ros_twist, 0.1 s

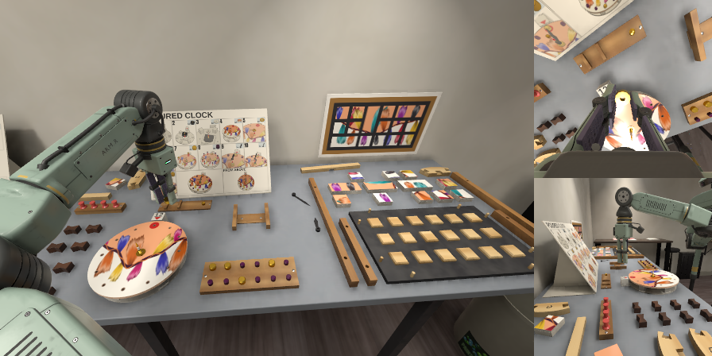R 730 265 982, 0 1 -100, -45 -89 -1, 22. Base. Camera 245 -2 1362, 83 -2 -55, -2 -100 0

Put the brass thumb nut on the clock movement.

twist: {linear: {x: -0.109, y: 0.033, z: -0.001}, angular: {x: -0.03, y: 0.02, z: 0.68}}
gripper: {position: 0.000}
cmd_vel: {linear: {x: 0.000, y: 0.000}, angular: {z: 0.00}}
